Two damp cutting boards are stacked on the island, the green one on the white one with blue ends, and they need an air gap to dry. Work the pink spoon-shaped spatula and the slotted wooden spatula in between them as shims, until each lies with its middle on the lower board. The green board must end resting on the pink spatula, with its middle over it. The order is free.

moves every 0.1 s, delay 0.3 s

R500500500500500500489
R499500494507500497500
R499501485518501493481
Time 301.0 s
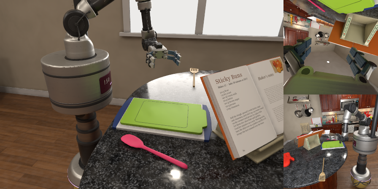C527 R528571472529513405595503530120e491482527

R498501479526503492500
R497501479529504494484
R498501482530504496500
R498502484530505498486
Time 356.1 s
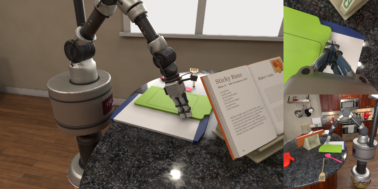C527 R546615432538591484460500408000e472497471

R499481507
R496465517501501501510
R494465534502503502509
R493481547503505504513
R494493555504506505500
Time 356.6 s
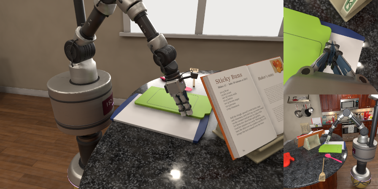C527 R546610434538591484461500408000e471496472

R493496558504507505507
R493498557504508505500
R494500557504508506508
R494501557505507506500
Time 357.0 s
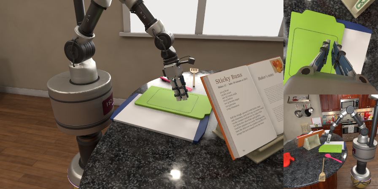C527 R543603454532594485454502411014e466488483

R493501558504507506508
R492500557504508505500
R494500557504508505507
R494501557504508506500
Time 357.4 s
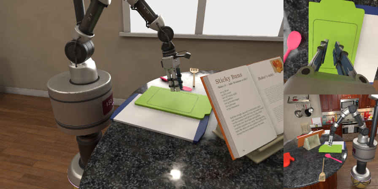C527 R541602477523597487444502417025e465486493

R494501558504508506507
R493501557504508506500
R493501557503507506507
R494502558503507506500
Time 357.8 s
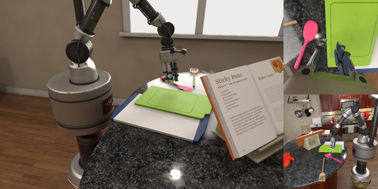C527 R538602501514598489435501424035e466486503

R494503558503508505500
R493508557503508506500
R493513556503508506500
R495522552503508506500
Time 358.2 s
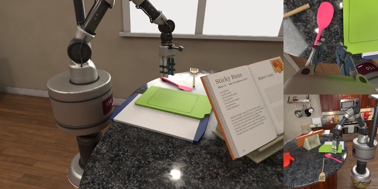C527 R535602525505600492427498432044e469488513

R496527547502507505500
R497520528502505504500
hold
R500500500
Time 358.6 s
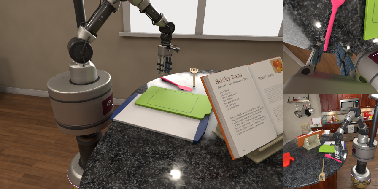C527 R533609547496600494420493441044e474495524

hold
hold
R501508500500500500494
R501515500500500500488
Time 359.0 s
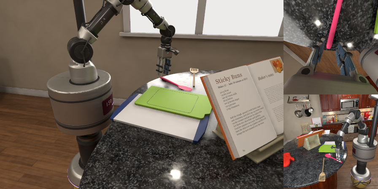C527 R532612552493600496418492443044e477499528

R501519500
R500518500499499500500
R500511500
R500504500500500500500
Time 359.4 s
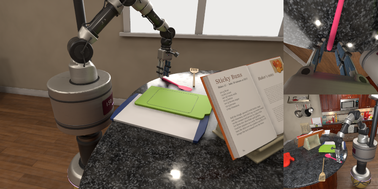C527 R533616553493600496418492443038e478501528

hold
R500502500500500501468
hold
hold
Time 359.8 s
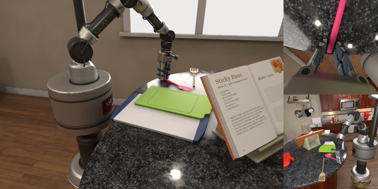C527 R533619552494600495418492443032e480503529

hold
R498502499
hold
hold
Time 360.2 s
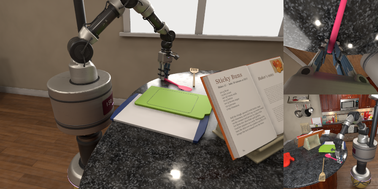C527 R533620553493600495419492443021e480503529

hold
hold
hold
hold
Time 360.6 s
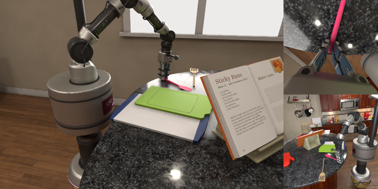C527 R533620553493600495419492442016e480503529

R511494501501505500500
R523487503503511499500
R533484503505514498500
R534489502505515498500
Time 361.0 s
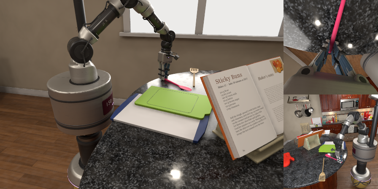C527 R533620553493600495418492443014e480503529

R535492501504516498500
R537494500504517498500
R536498498504517497500
R534501497504515497500
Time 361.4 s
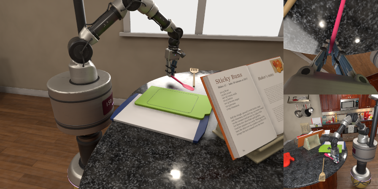C527 R546614554495600503408496461014e484506527

R521502498502509498500
R508500499
hold
R500499500500500499500
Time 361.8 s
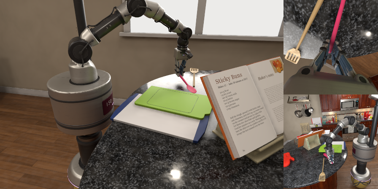C527 R561614553499600509402500482014e490513524

hold
hold
R500505495499500501500
R501509490499500502500
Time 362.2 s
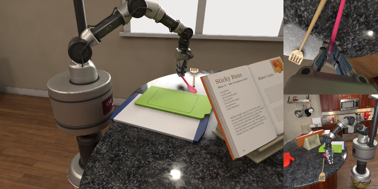C527 R561614553500600510401501483014e491514524

R503508485
R503502483500500501500
R502501481
R503501480
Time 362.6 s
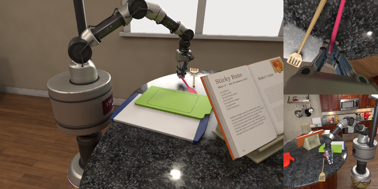C527 R562616550498600509401500483014e492515523

R504501480
R503500481
R503500481
R503501482
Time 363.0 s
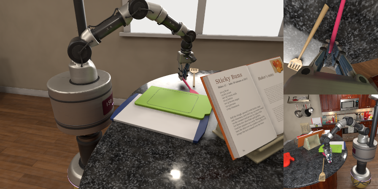C527 R563616542498600508401499483014e493515520

R503501488
hold
hold
hold
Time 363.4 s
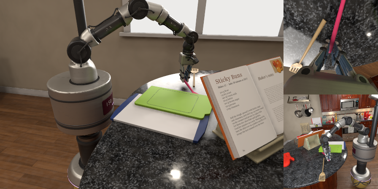C527 R564616534498600508401499483014e494515516

R501500492
R503500483
R504501478500500500500
R503501479
R502502479499499500500
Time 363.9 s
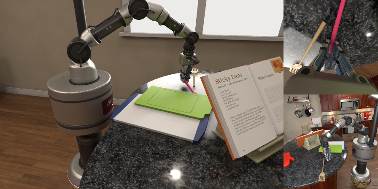C527 R564616533498600508401499483014e494515515

R500503479498498500500
R492505481497494499500
R482506486496489499500
R475505490496486499500
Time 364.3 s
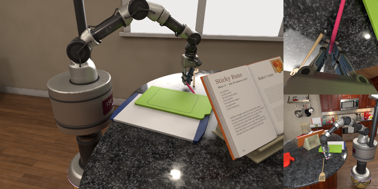C527 R565617524498600508402499482014e495515510

R473504490496485499500
R473503489498484500500
R473501486498484500500
R473501485499485500500
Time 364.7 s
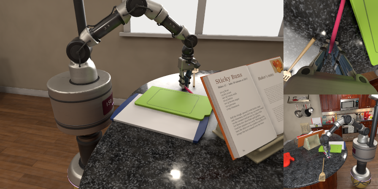C527 R559619518499600502405499469014e492510509

R475500486499486500500
R484500492499492501500
R494500497
hold
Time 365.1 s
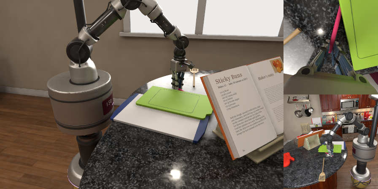C527 R548620513500600500415500447014e486502507

hold
hold
R498501499500500500500
R497499497501498500500
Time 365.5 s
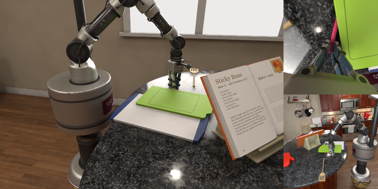C527 R544620511499600499420498440014e484500506

R498489497504499503500
R500478498506500505500
R502472498507500506500
R502470497507501505500
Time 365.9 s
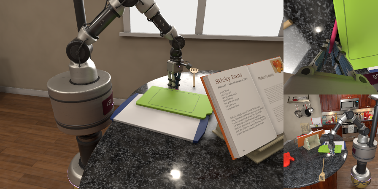C527 R544620510499600499421499439014e484500506

R502475493506506503500
R501482488503512502500
R499490484501516501500
R499495482500518500500
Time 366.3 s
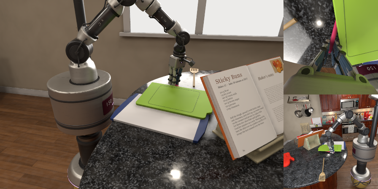C527 R544610509490599511421499439014e483499502

R499498481499518500500
R499498480499519500500
R499498480499519500500
R500497479499518499500
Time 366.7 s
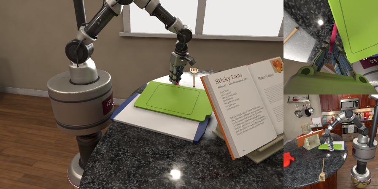C527 R544605504490598517410499456014e481497497

R500497479499518499500
R500498479499518500500
R499498478499518500500
R500498477499518499500
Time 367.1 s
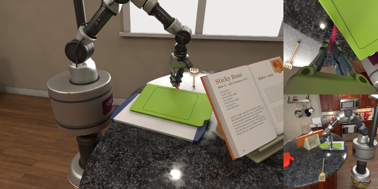C527 R543605495495598520402499481014e479496492

R500497477499518499500
R499498476499518500500
R500498475499518500500
R499498477499517500500
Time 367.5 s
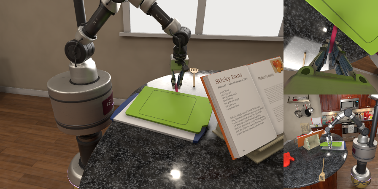C527 R543605486501598521400499508014e477495488

R499498486498510500500
R500498495498504501500
R501498500
hold
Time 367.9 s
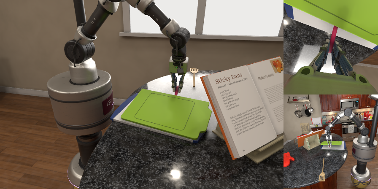C527 R543604477506598520406499533014e475494484

hold
R500506501496500501500
R501514502493500502500
R501519502491500503500
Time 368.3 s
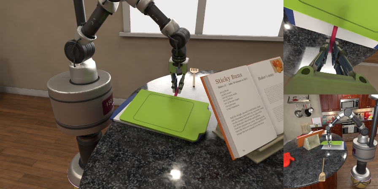C527 R543604475506598519407499536014e475494483

R501518502491500503500
R501517502491500504500
R501516502492500503500
R500511501495500501500
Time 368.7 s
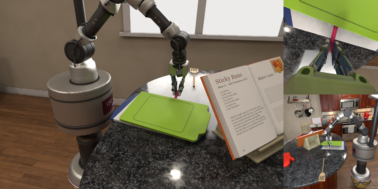C527 R544609476504599512407499536014e478496485

R499506500500500500522
hold
hold
hold
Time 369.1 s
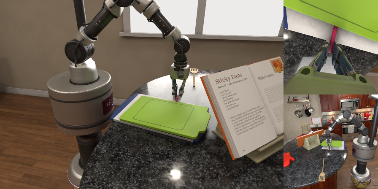C527 R544616476499600500407499537014e482499489

hold
hold
hold
hold
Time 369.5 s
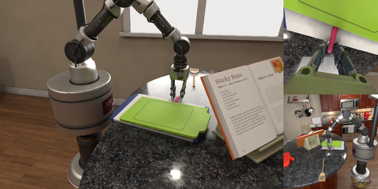C527 R544616476499600502407499537034e482500488

R506485514
R513470529501500500500
R518466540503499499503
R519475544505499499500
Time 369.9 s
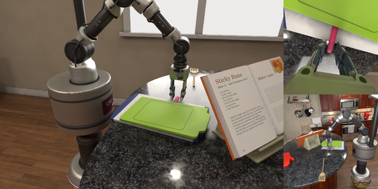C527 R544616477499600502407499537036e482500488

R522485546507498498500
R523492548508498498500
R523497550509498497500
R522499549509498497500
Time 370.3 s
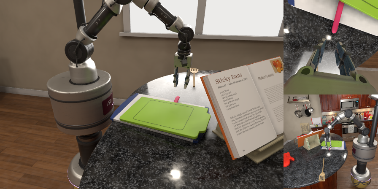C527 R551604493501600507407498536039e481497494

R523500550509498497500
R523500550508498497504
R523501550508498497500
R522501549509498497505
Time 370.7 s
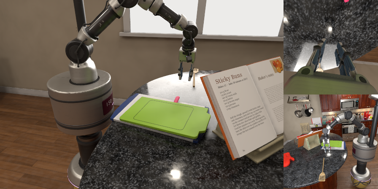C527 R561602513504598518405498533039e485501501

R522501549509498497500
R523500550509498497500
R524501550509498497500
R523503549508498497500
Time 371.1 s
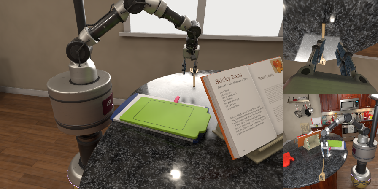C527 R570602534507595530404498529044e490508507

R523507548508498496500
R522511548509498496500
R521518546509498496500
R520522541508498497500
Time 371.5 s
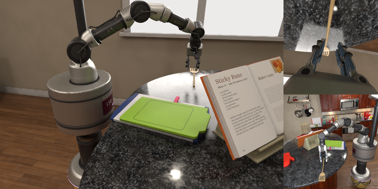C527 R580603555509591540404498526044e496518514

R513517525505499498500
hold
hold
R500500499501501499500
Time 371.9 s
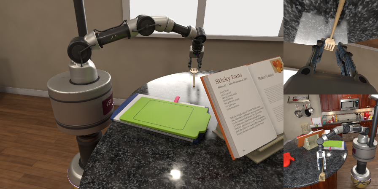C527 R588610573511586550403499523044e502535521

hold
hold
hold
hold
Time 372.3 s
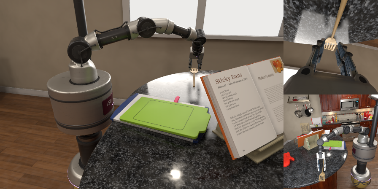C527 R589611574513585552403500524044e503538521

R501507499500500500494
R501515499500500500488
R501519499
R500517500
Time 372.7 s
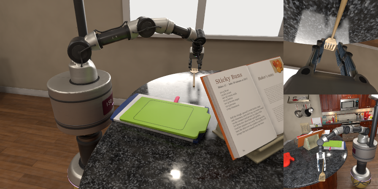C527 R589611574513585552403500524044e503538521

R500510500
hold
hold
R500502500499500500468
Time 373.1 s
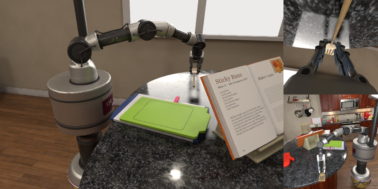C527 R589618573513585552403500524032e504541521

hold
hold
hold
hold
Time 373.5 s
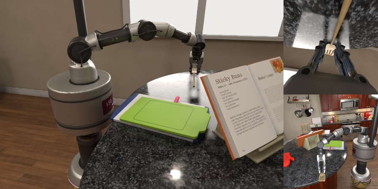C527 R589618573513585551403500524030e504542521

hold
hold
hold
hold
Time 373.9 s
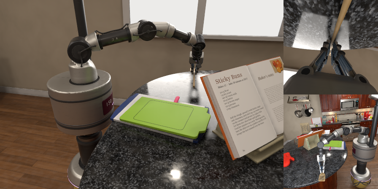C527 R589618573513585551403500524010e504542522

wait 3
R502487483
R503474464500502500500
R504469450501504500500
R503478448501506500500
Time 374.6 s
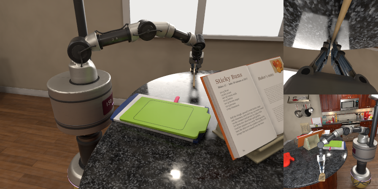C527 R589618573513585551403500524010e504542522

R504489447501507500500
R504494444500507500500
R504497444500507500500
R505500445500507500500
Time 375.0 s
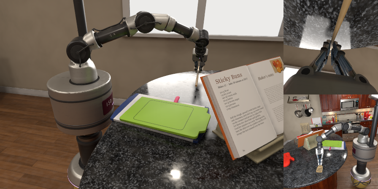C527 R590608553517584551405501530010e502530512

R505503445500507500500
R504504444500507500500
R504507445500505499500
R504510450500503500500
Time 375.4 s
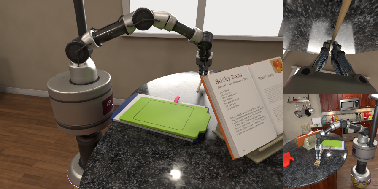C527 R592607530522584550408500539010e501525501

R503508468500502500500
R501503488
hold
hold
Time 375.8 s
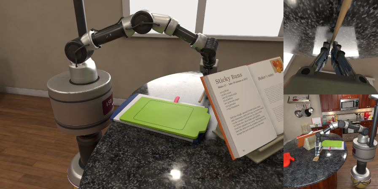C527 R593610508525584549411500545010e501527489

hold
R500504493
R499507485
R499509480
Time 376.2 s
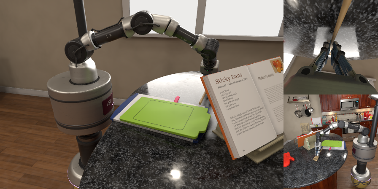C527 R593610507526584548411501546010e501528488

R498507482
R495505483499500500500
R492502483
R491500483
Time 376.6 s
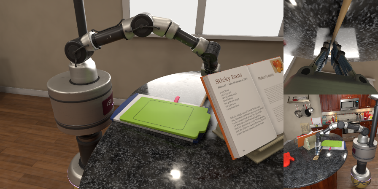C527 R593613501526583549411501546010e501530485

R492500484
R495501490
hold
R500500500
